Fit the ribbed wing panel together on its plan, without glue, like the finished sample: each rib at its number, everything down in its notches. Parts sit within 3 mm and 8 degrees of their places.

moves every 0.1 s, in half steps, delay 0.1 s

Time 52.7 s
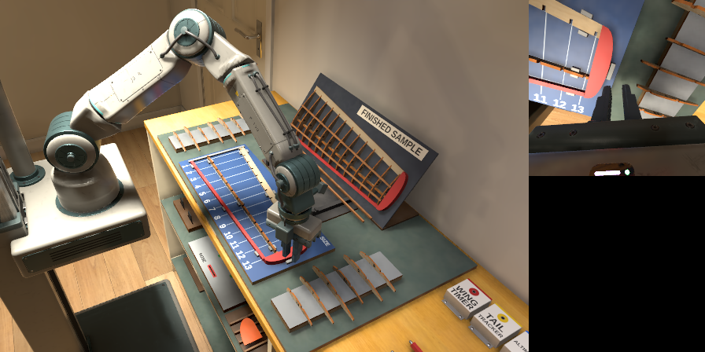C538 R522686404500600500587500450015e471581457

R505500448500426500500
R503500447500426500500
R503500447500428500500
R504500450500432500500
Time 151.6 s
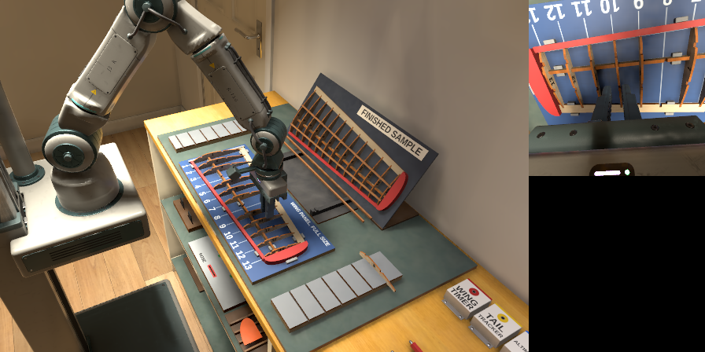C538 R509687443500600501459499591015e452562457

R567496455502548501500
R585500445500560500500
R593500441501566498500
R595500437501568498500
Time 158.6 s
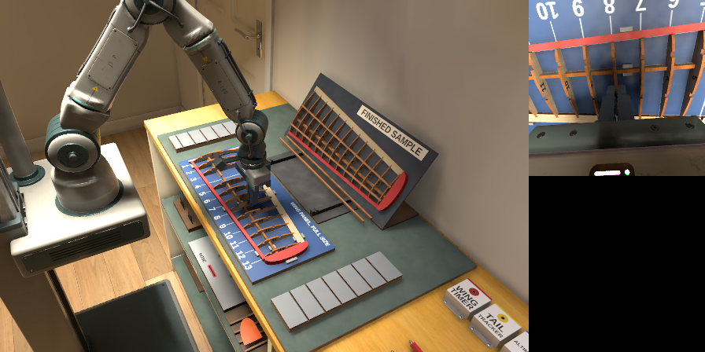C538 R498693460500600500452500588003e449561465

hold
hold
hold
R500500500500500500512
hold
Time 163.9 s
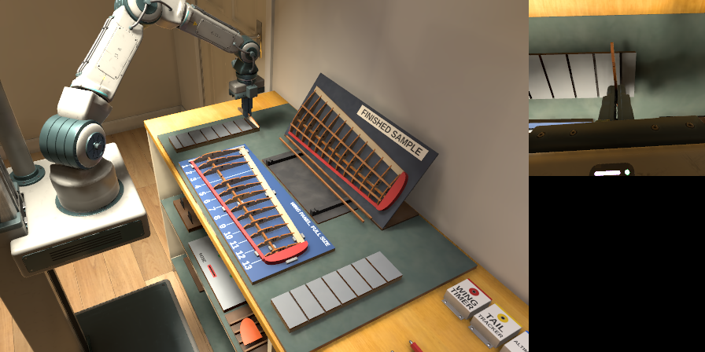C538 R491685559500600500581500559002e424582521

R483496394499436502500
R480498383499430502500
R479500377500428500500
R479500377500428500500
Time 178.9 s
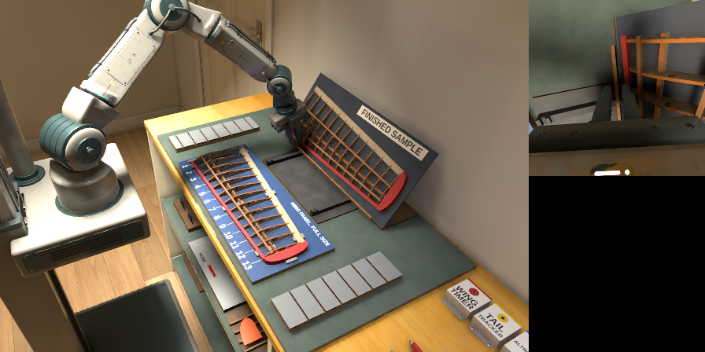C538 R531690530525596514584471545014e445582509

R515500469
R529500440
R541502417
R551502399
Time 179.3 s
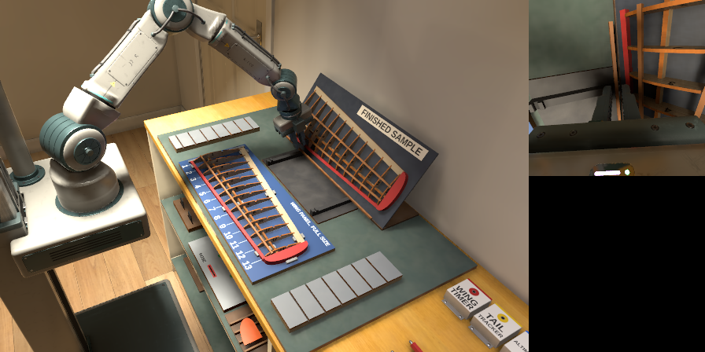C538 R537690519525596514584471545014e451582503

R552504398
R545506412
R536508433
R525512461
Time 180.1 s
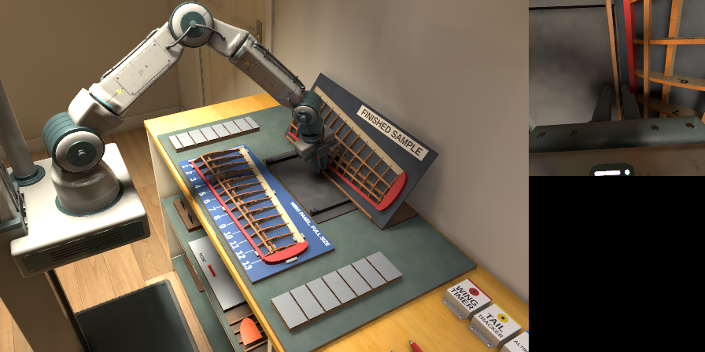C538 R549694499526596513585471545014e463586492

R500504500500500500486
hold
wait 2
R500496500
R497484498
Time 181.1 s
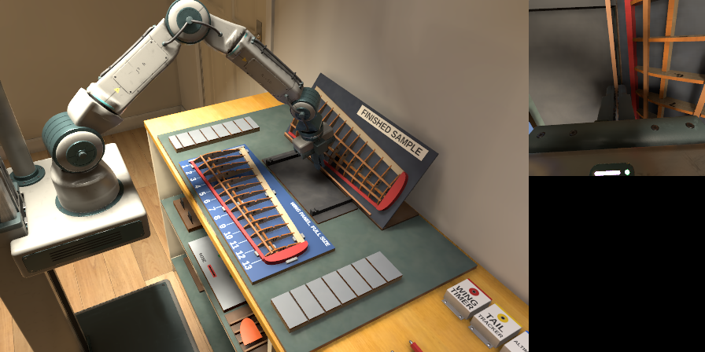C538 R546689497525596513585472545004e459580491

R404492457493502515500
R383496446494502517500e451450495
R373500442493502519500
R370502443491504521500
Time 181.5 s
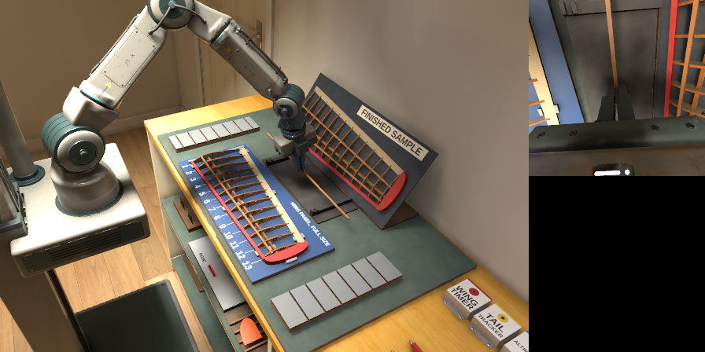C538 R525687488515598509588482545004e449570490

R372502444491504521500
R389500450493502519500
R412500460493502515500
R442502475495500511500
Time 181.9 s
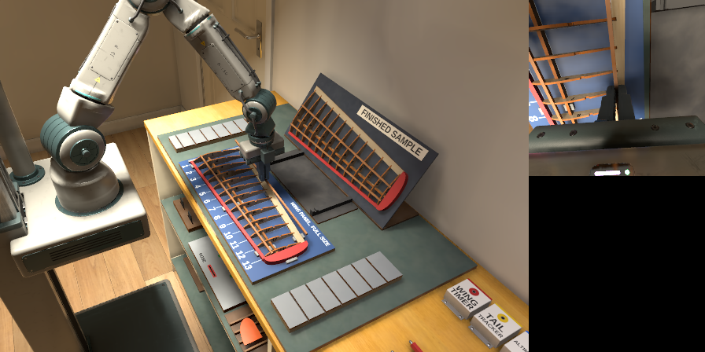C538 R501687476503600503590496544004e440563487

R469504485
R487506494
R497510498
R500508500
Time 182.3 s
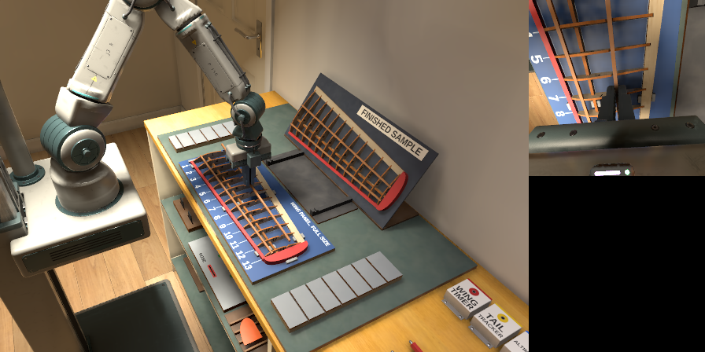C538 R495688474500600501590500544004e440562486

hold
R500500500500502500500
hold
hold
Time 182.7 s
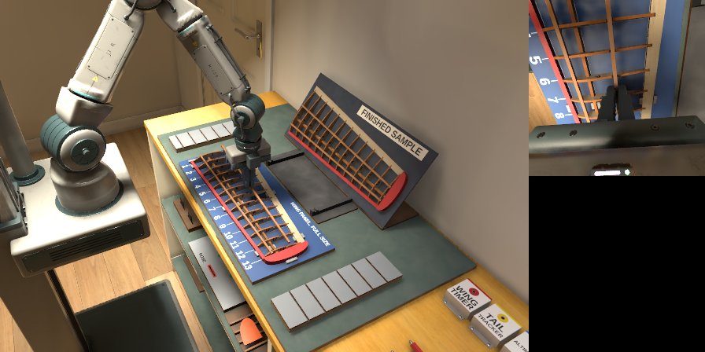C538 R495689474499600501590500543004e440563486

hold
R500504500
R500508500
R501512498
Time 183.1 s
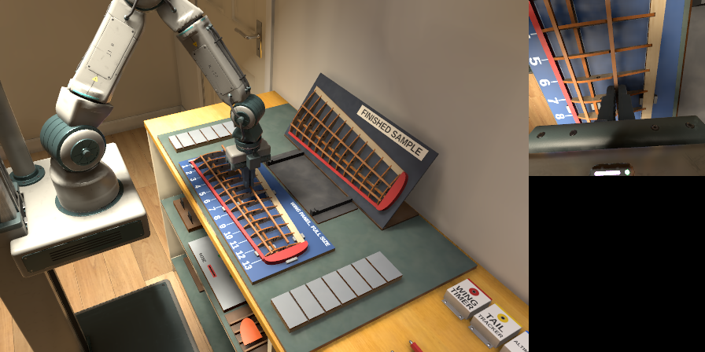C538 R495690474499600501590500543004e441563486

R501510498
R500508500
R497506501
R494504498
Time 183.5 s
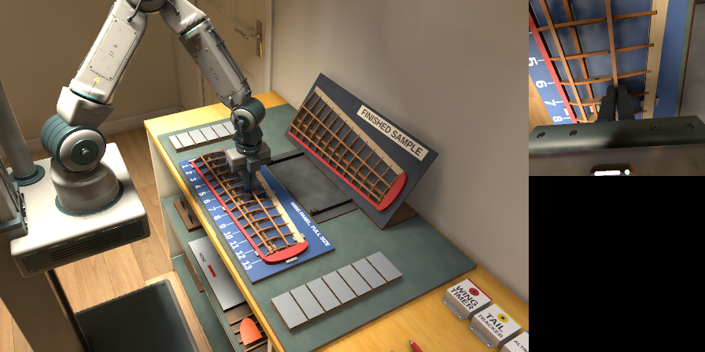C538 R495692473499600501590500543004e442564487

R495504497
hold
R501502498
R503504499
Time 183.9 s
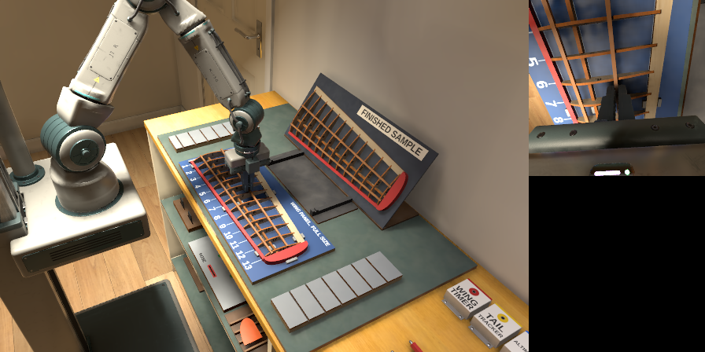C538 R494692473500600501590500543004e442564486

R501506498
R501504498
R501502498
hold
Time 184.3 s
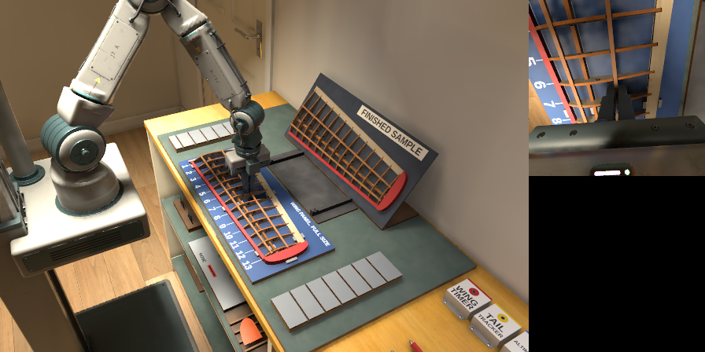C538 R495693473500600501590500543004e443565487

hold
R500500500500500500510
hold
hold
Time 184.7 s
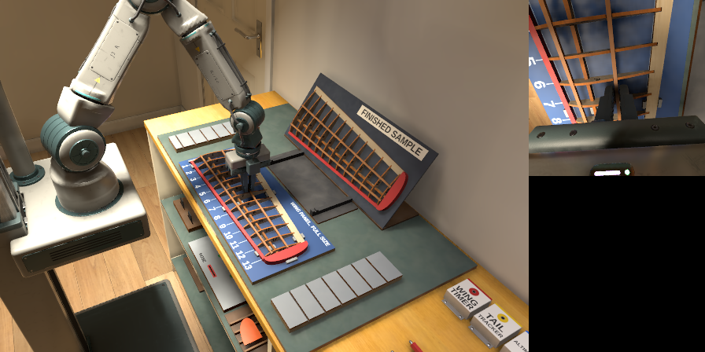C538 R495693473499600501590500543014e443565487

hold
R500498500500500500540
R500488500500500500540
R500472500500500500526
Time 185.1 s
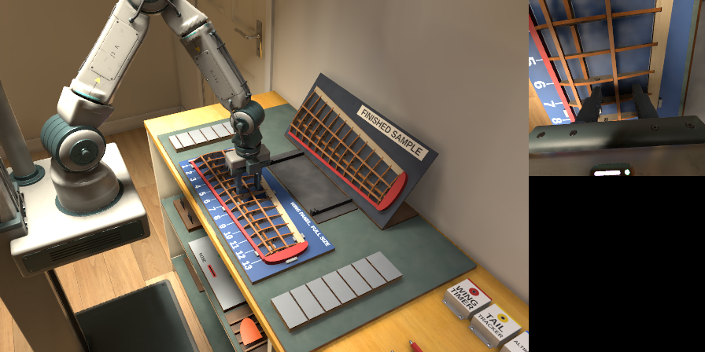C538 R495692473499600501590500543054e443564486

R500448500500498500500
R498428499500492500500
R498414496500480500500
R497412493500466500500
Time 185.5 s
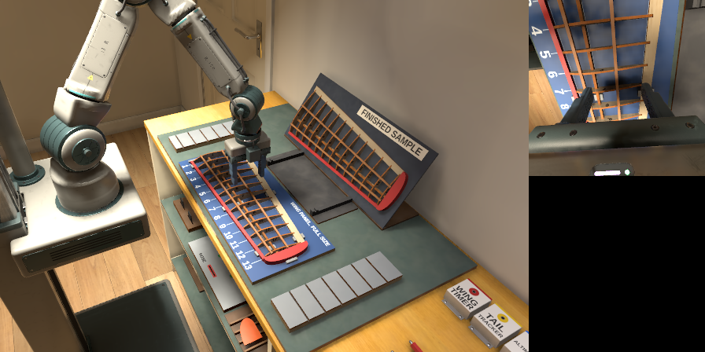C538 R495679473500600501587500549070e433557483

R497412491500450500500
R496412488497440501500
R497412486497434501500
R496412488500432500500
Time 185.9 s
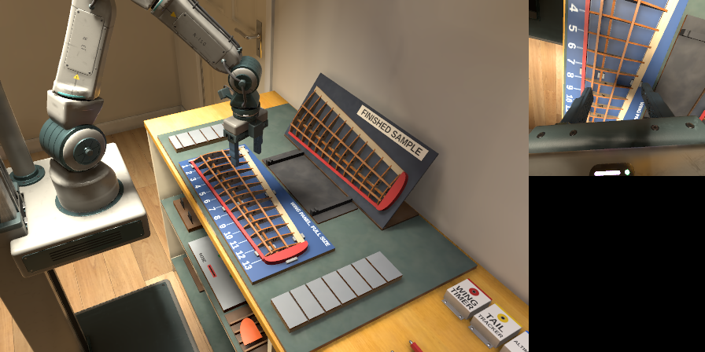C538 R494660470500600500560500580070e422550472

R494412487500432500500
R495414485500432500500
R496428488499432502500
R496448488499432502500
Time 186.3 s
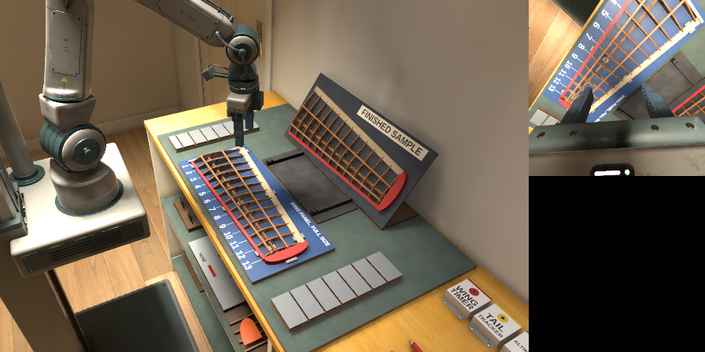C538 R493642468500600500514500599070e414546461

R496472488500432500500
R496488488500436500500
R498498489500444500500
R498500492500454500500
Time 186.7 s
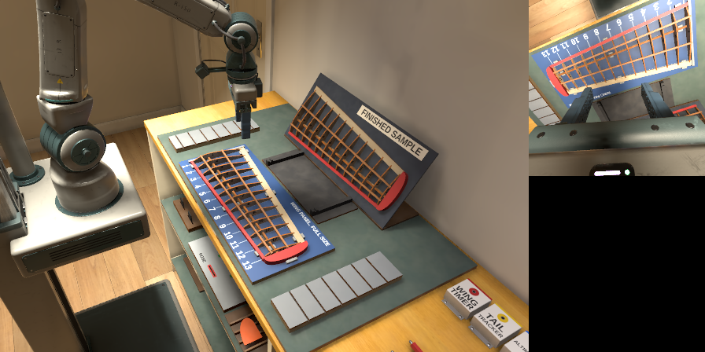C538 R492638465500600500468500595070e412545458

R499500494500468500500
R498500496500482500500
R500500500500492500500
R500500500
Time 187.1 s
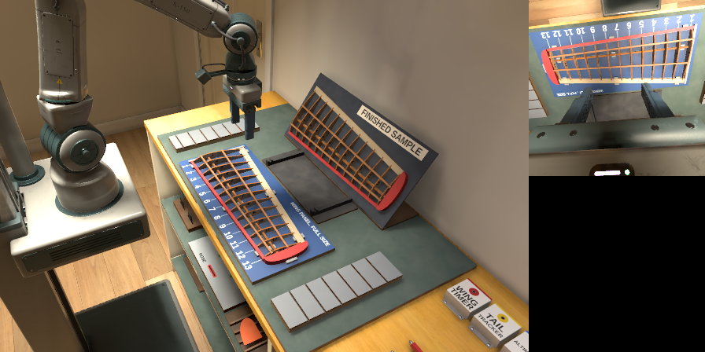C538 R492638464500600500453499588070e411545458

hold
hold
hold
hold
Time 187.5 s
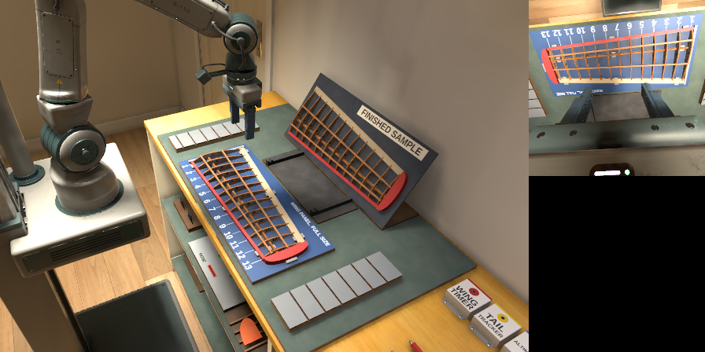C538 R492638464500600500453499588070e411545458

hold
hold
hold
hold
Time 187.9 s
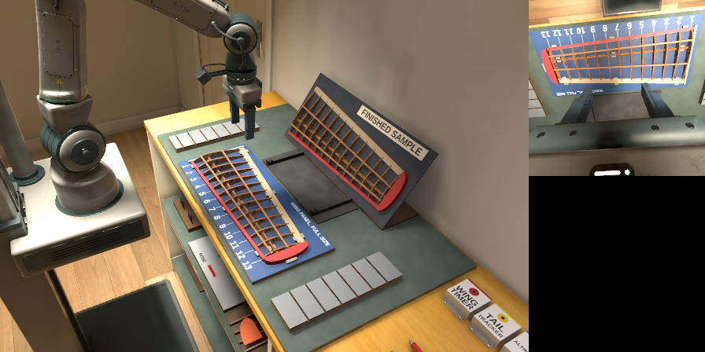C538 R492638464500600500453499588070e411545458

done
